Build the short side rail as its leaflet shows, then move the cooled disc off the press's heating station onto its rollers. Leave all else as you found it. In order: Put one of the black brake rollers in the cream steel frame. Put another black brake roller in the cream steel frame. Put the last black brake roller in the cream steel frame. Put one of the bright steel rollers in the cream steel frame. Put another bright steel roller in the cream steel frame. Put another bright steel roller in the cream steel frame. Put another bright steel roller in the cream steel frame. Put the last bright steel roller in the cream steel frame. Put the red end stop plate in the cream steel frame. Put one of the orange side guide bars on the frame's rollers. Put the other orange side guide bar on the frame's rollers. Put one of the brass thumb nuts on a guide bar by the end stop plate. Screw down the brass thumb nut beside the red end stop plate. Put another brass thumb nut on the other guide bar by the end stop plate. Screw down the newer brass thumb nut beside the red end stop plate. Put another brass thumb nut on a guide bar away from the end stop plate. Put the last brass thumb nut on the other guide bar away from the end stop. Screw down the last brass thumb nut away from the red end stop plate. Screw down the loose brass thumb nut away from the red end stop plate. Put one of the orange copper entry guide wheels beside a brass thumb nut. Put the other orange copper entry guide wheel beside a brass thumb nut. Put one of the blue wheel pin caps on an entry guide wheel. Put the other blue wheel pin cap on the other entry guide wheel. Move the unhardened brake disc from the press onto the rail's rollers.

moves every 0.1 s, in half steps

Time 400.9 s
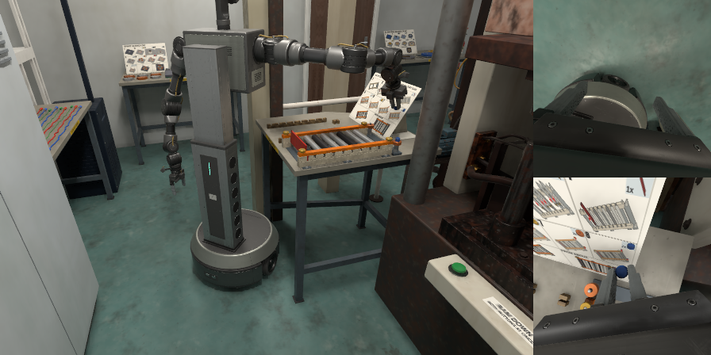C529 R658629662536588529564499423020e587560604 L354773708500600500528500596110e355644730

R408498557501560501500
R408506557500564503500
R412516552499564501500
R434540540500548500500
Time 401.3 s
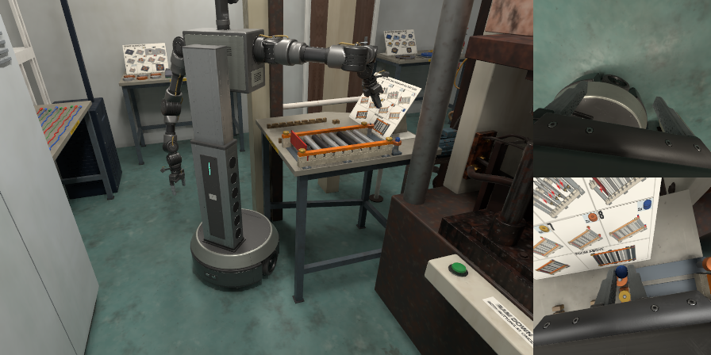C529 R640631673546588512526500403020e589560607 L354773708500600500528500596110e355644730

R457564527500526500500
R477584511
R490588504
R497564500500500500500
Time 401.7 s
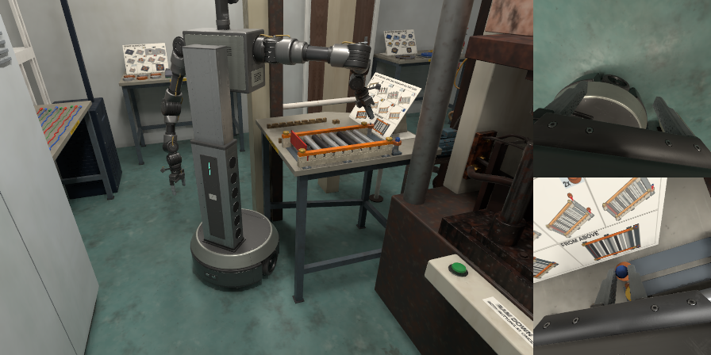C529 R635648675546588508518499402020e593560614 L354773708500600500528500596110e355644730

R500526500
hold
hold
hold
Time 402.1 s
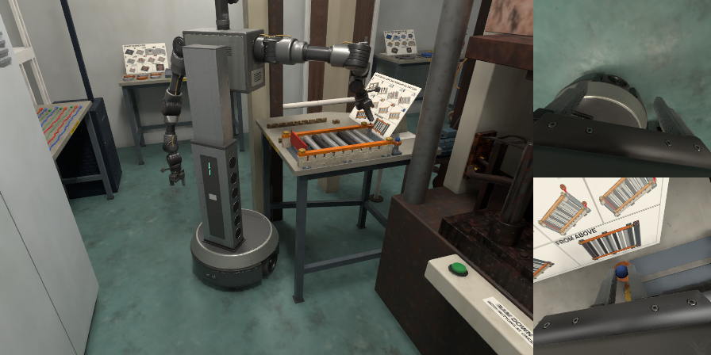C529 R635649675546588508518499402020e593560615 L354773708500600500528500596110e355644730

R500502500501500501500
R499504499
R497506497
R499508499
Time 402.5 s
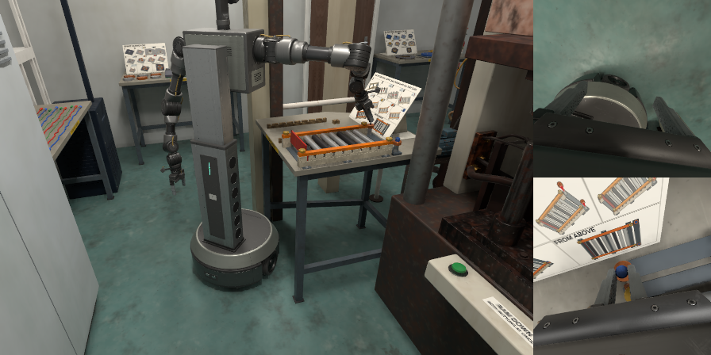C529 R635650675546588509518500402020e593560615 L354773708500600500528500596110e355644730

R499512499
R500512500
R500512500
R500512500
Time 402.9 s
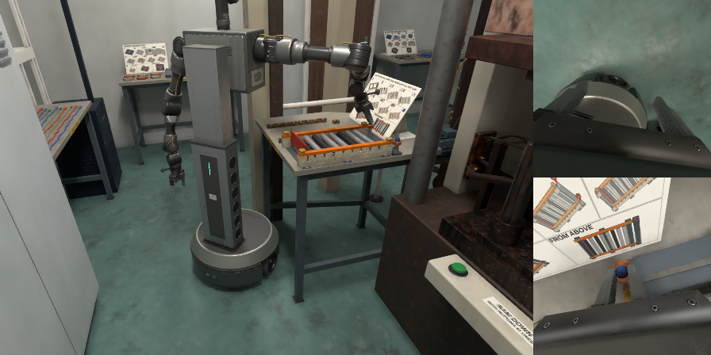C529 R635653675546588508518500402020e594560615 L354773708500600500528500596110e355644730

R500510500
hold
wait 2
R499504499
R500508500
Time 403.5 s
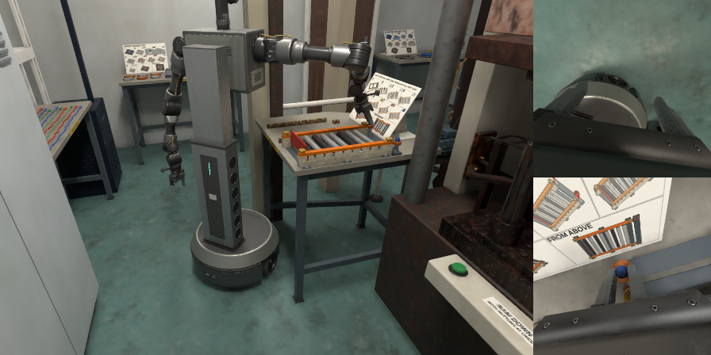C529 R635654675546588509518500402020e594560616 L354773708500600500528500596110e355644730

R500510500
R500512500
R499514499
R499512499
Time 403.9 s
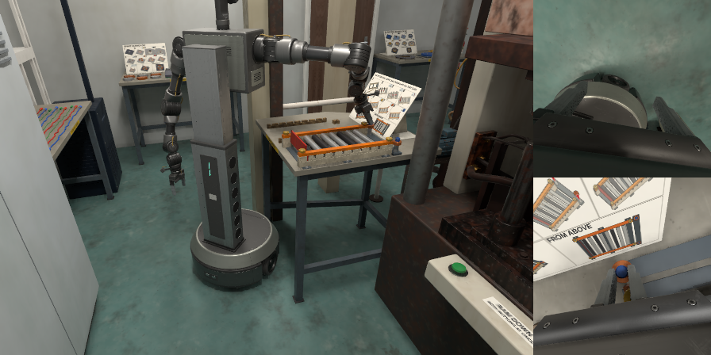C529 R635654675547588509518500402020e594560616 L354773708500600500528500596110e355644730

R499508499
R499504499
R499502499
R499498499
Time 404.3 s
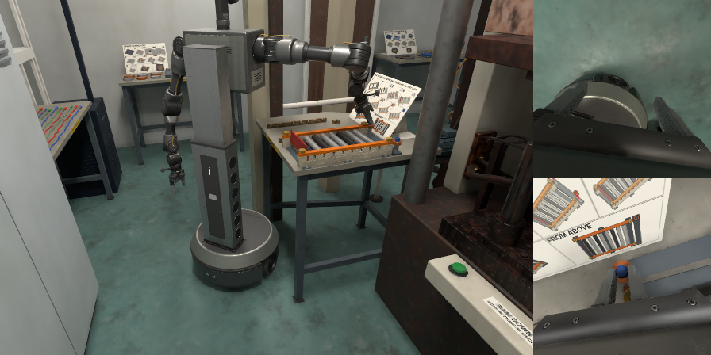C529 R635654675546588509518500402020e594560616 L354773708500600500528500596110e355644730

hold
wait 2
R500496500
R500494500
hold
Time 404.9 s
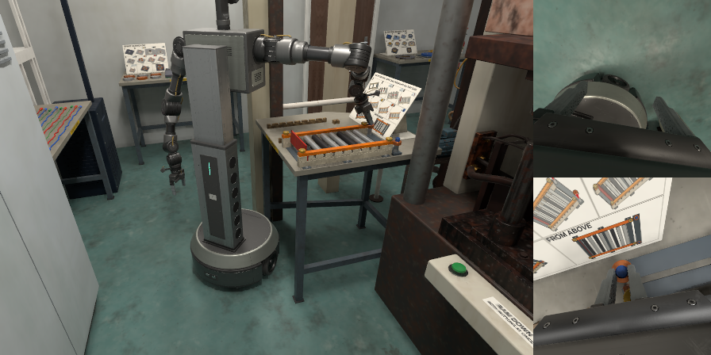C529 R635654675545589509518500402020e594560616 L354773708500600500528500596110e355644730

hold
R500494500501500499500
hold
hold
R499498499500500500500
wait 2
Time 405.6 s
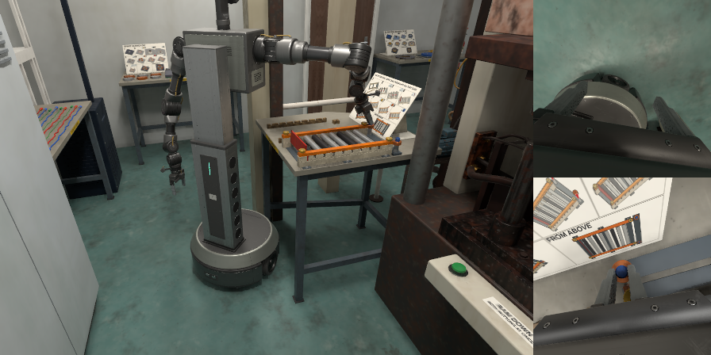C529 R635654675545589509518501402020e594560616 L354773708500600500528500596110e355644730

hold
R500500500
hold
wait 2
R500500500500500500510
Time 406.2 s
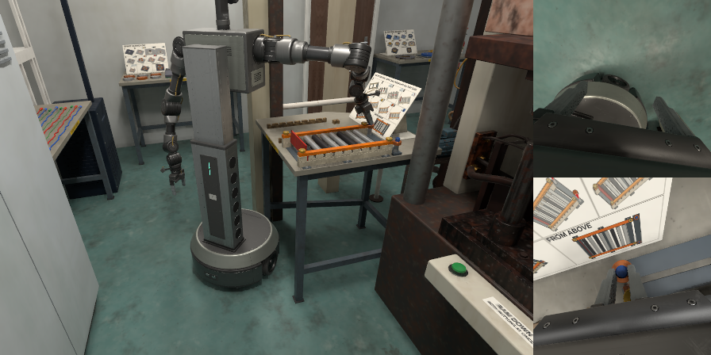C529 R635654675545589509518500402020e594560616 L354773708500600500528500596110e355644730

hold
hold
hold
hold
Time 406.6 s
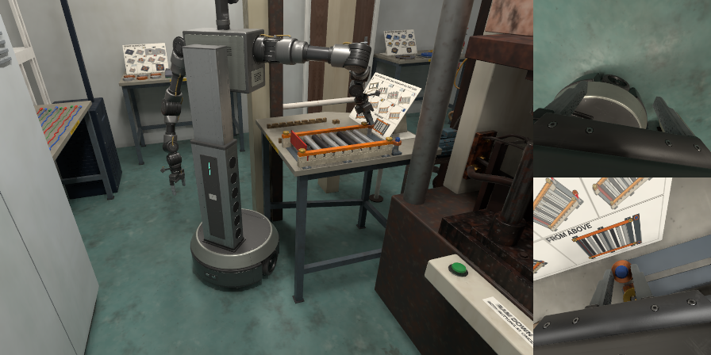C529 R635654675545589509518501402030e594560616 L354773708500600500528500596110e355644730

R500474500
R499436499
R499412499
R499408499499500499504
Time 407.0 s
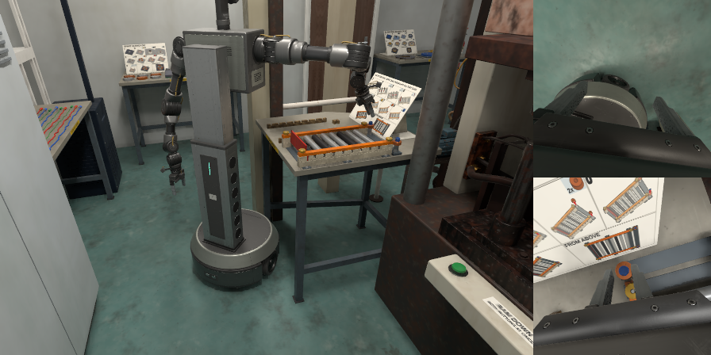C529 R635641675545589509519501402030e592559612 L354773708500600500528500596110e355644730

R484412498499494499500
R461424496499484501500
R431446494500470503500
R406472490498456504500e462484445
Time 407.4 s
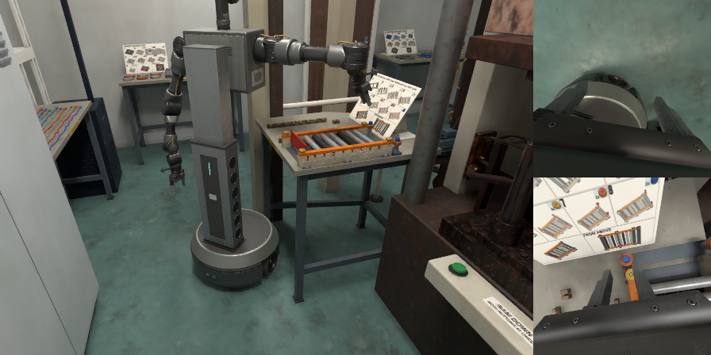C529 R625627674543589516533501406034e588558606 L354773708500600500528500596110e355644730

R390492488497450503500e452470441
R384498488497448503500
R383500489497448506500
R384500491498448507500
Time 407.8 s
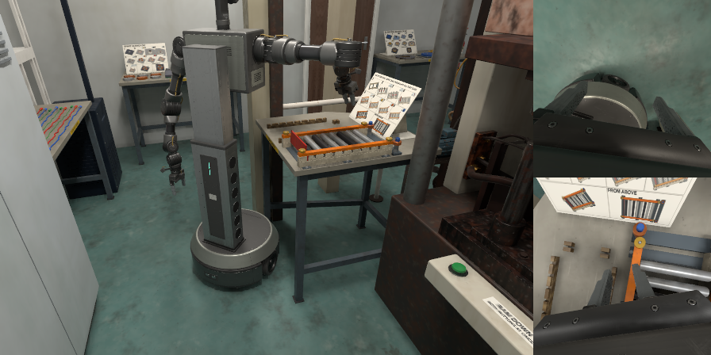C529 R602626671533590528565500424034e579554594 L354773708500600500528500596110e355644730

R411502493500460506500
R455502496500480503500
hold
hold
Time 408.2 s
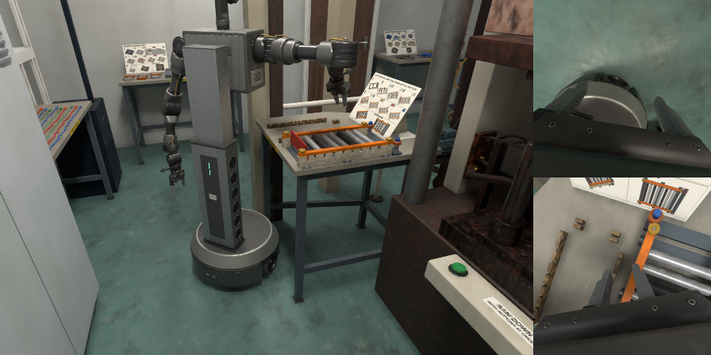C529 R593626670528591532574500433034e574553589 L354773708500600500528500596110e355644730

hold
E497498
E479485
E452465
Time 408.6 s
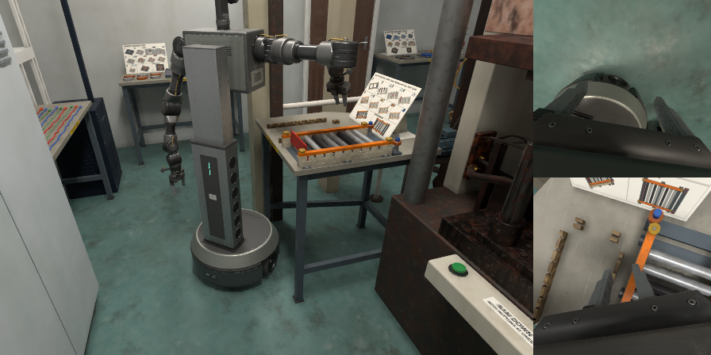C529 R593626670528591532574500433034e574553589 L354773708500600500528500596110e355644730

E427447
E420442
E436454
hold
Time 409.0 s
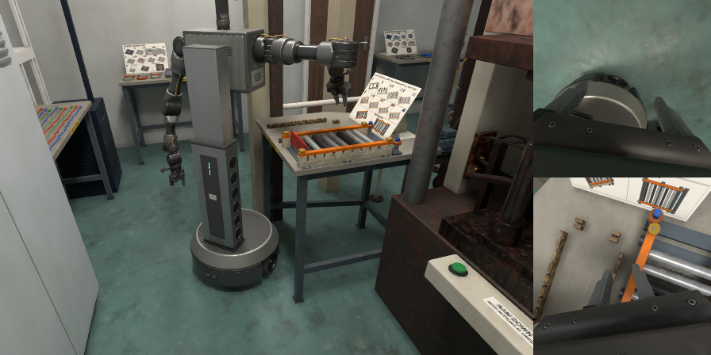C529 R593627670528591532574501433034e574553589 L354773708500600500528500596110e355644730

hold
hold
hold
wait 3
B499500501
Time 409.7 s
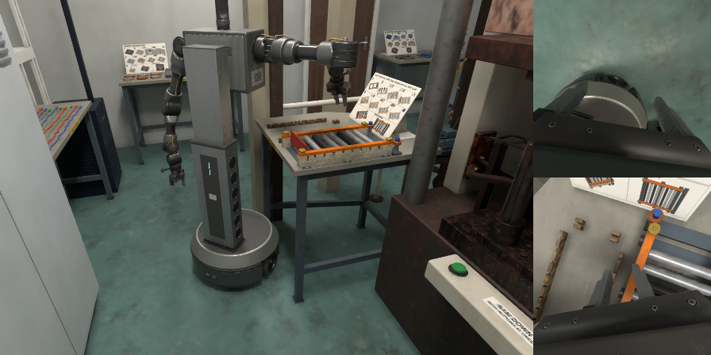C529 R593626670528591532574501433034e574553589 L354773708500600500528500596110e355644730

B495500505
B488500511
B482500517
B477500522
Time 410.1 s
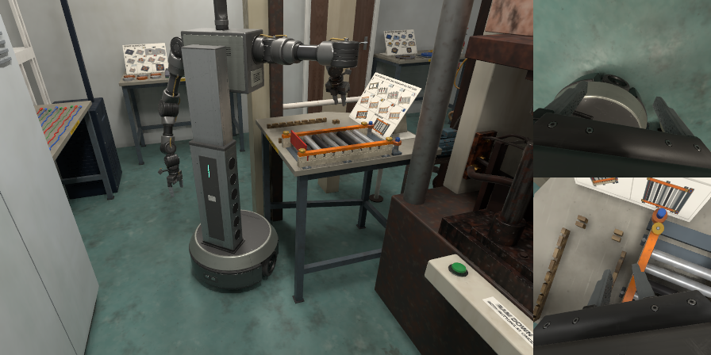C529 R592627671527591532576500435034e575553589 L351773702500600500525500597110e351644723

B471499527
R499500502500498500500 B465499533
B460499537
B455498542
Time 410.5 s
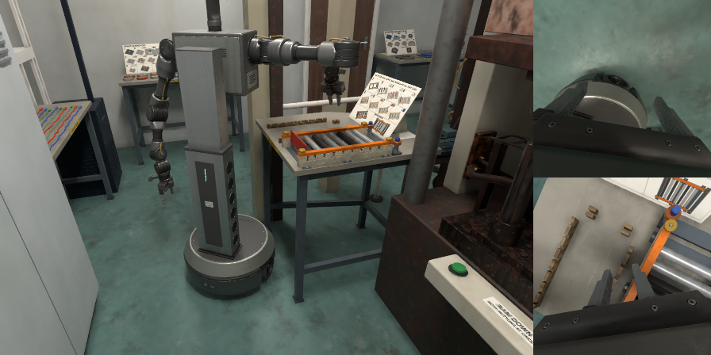C529 R584627673523591535583500444034e576553589 L342773679500600500515500599110e341644700

L499500497 B451498547
B446498550
B442497554
B439497559
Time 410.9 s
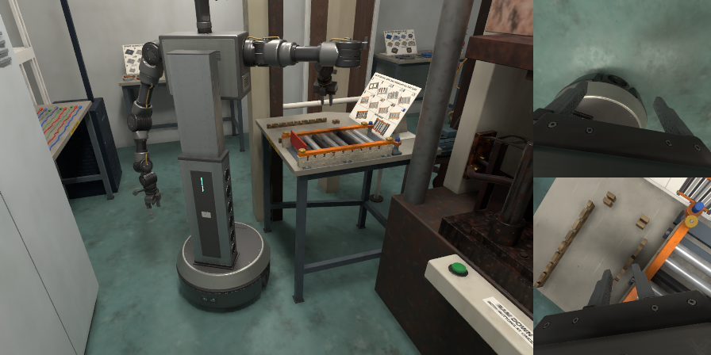C529 R573627673517591538591500458034e579553589 L333773641500600500499500600110e328644662

B436496560
B433496562
R500500500 B431496565
B431496565
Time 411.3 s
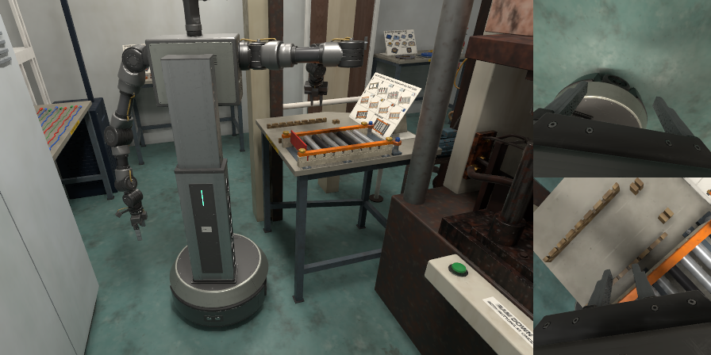C529 R560626671510591541597500476034e581553590 L330773593500600500480500598110e321644613

R501500502 B428495568
B428495568
B428495568
B428495567
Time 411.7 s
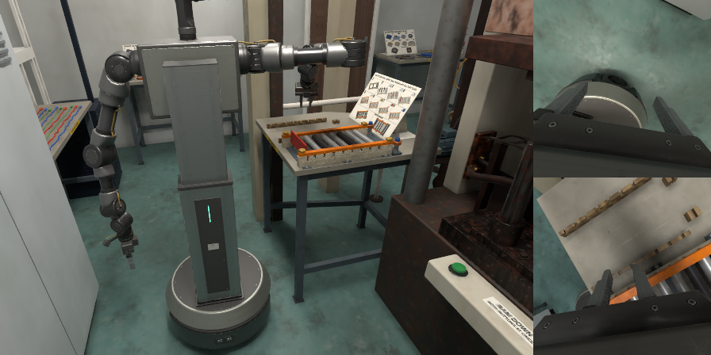C529 R545626666501591542600500497034e584553591 L337773541500600500460500591110e325644559

B429495566
B431496564
L500498500 B433496562
B435496561
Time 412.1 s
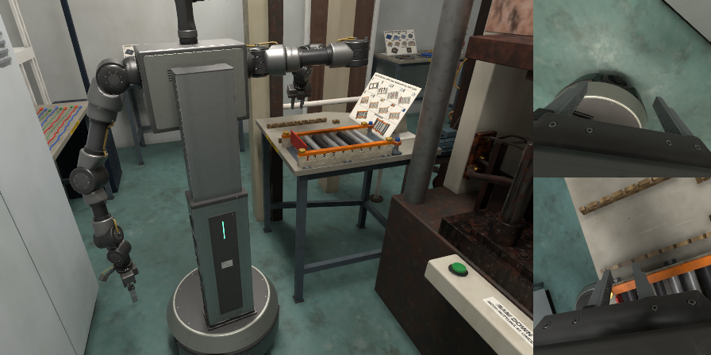C529 R533626658492591541598500517034e586553593 L355773494500600500442500582110e339644509

B437496560
B442496554
B446497550
R500502502 B450497545
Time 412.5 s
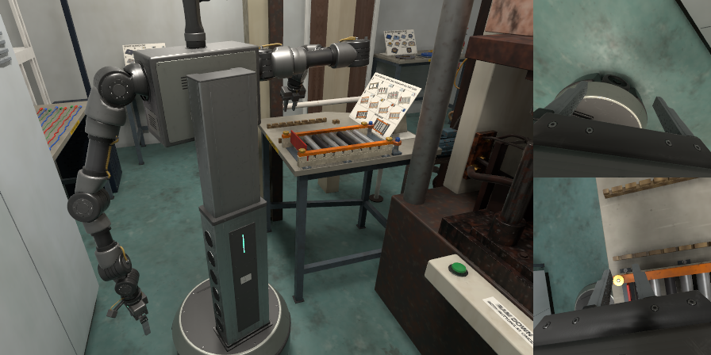C529 R524626649485591539594500534034e587553595 L378773456500600500429500570110e359644468

B454497543
B458498539
B463498532
R502500500 B469498527
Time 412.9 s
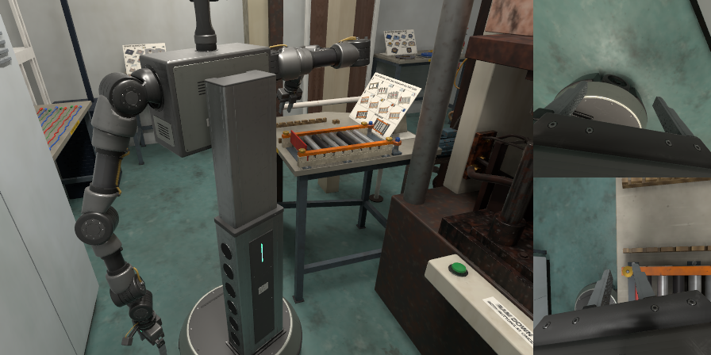C529 R518626642480591537589500546034e588553596 L398773432500600500420500560110e378644441

L500500502 B475499521
B480499514
B487499509
R500500502 B493499506
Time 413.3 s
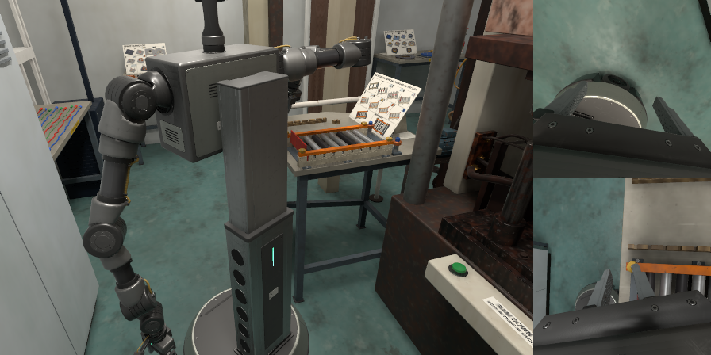C529 R517626639478591536586501551034e589553596 L408773422500600500417500556110e388644430

B497499500
B494499494
B486499483
B478500469
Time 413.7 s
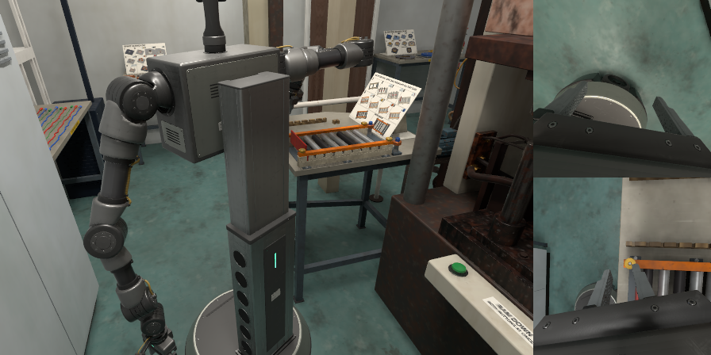C529 R521627637479591536587500550034e593553592 L409773421501600500418501557110e389644429

R509498491 L500500498 B470501453
R509498493 B463502441
B456502433
R502498498500502500500 B451503427
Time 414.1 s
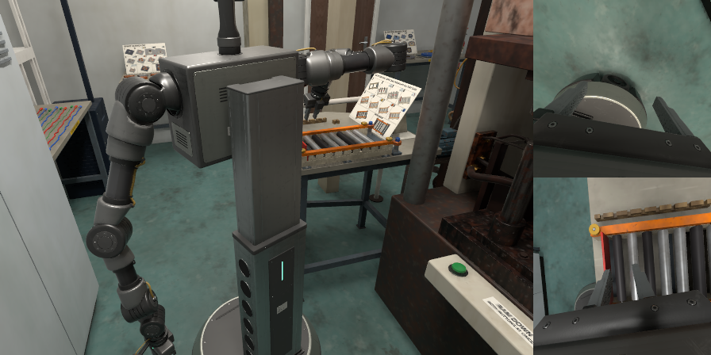C529 R552627616484591539593501537034e616553562 L410773419500600500427500568110e391644430

L500500500 B447504420
R503498494 B445505417
B443505417
B442506418
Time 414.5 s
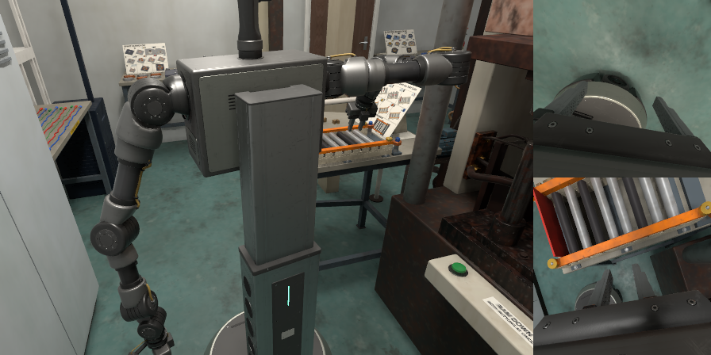C529 R595627574494591541599501513034e644553507 L410772417500600500445500583110e394643432

B444506421
B445505425
R496498502 B448505431
B453505437
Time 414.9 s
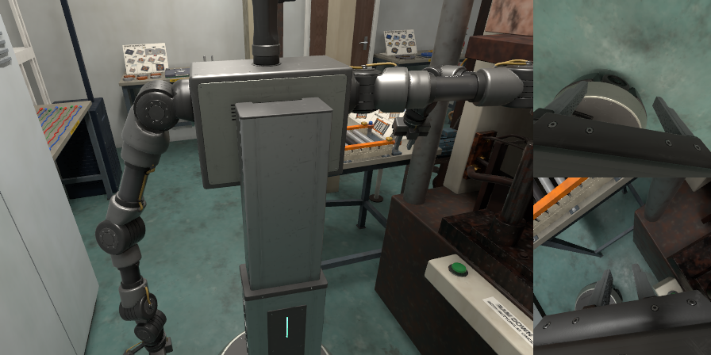C529 R625627525504591542599501490034e657553448 L409773415500600500466500594110e397643434

B458504445
R498500504 B465503457
R496500505500500500500 B472503466
R498500507 B480502476
